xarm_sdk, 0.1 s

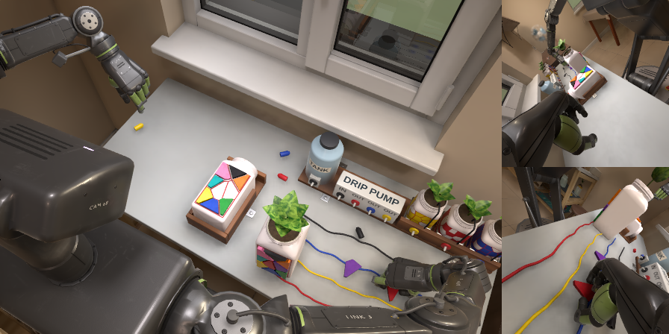R 377 -483 -4, 0 1 -100, -15 99 1, 18, tips 17 24 107, 17 70 108, 6 44 74, -10 40 66, -21 39 59. L 444 300 224, 0 0 -100, 21 98 0, 22, tips 15 -21 124, 15 -73 126, 6 -44 74, -9 -40 66, -21 -39 59. Base. Camera -13 -288 1032, 45 24 -86, 46 -89 0
right.set_servo_cartesian([376.6, -483.1, -4.0, 179.6, 0.3, -171.6])
right.set_gripper_position(156)
right.move_thumb(16.8, 24.1, 106.5)
right.move_index(16.9, 69.8, 107.5)
right.move_middle(6.3, 43.5, 74.2)
right.move_ring(-9.5, 39.8, 66.3)
right.move_little(-21.0, 39.3, 59.2)
left.set_servo_cartesian([443.6, 300.3, 224.4, 179.7, 0.2, 168.0])
left.set_gripper_position(197)
left.move_thumb(15.5, -20.9, 124.5)
left.move_index(15.2, -72.5, 125.6)
left.move_middle(5.9, -43.7, 74.4)
left.move_ring(-9.5, -39.9, 66.4)
left.move_little(-21.4, -39.2, 59.3)
base.move(0.0, 0.0, 0.0)

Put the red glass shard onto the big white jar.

right.set_servo_cartesian([376.5, -483.1, -4.3, 179.7, 0.3, -171.6])
right.set_gripper_position(119)
right.move_thumb(16.8, 25.9, 106.5)
right.move_index(16.9, 65.0, 107.5)
right.move_middle(6.3, 43.6, 73.7)
right.move_ring(-9.5, 39.9, 66.3)
right.move_little(-20.8, 39.3, 59.2)
left.set_servo_cartesian([443.4, 300.4, 224.5, 179.7, 0.2, 168.0])
left.set_gripper_position(199)
left.move_thumb(15.4, -21.0, 124.5)
left.move_index(15.0, -72.4, 125.5)
left.move_middle(5.8, -43.8, 74.6)
left.move_ring(-9.5, -40.0, 66.5)
left.move_little(-21.3, -39.3, 59.4)
base.move(0.1, 0.0, 0.0)
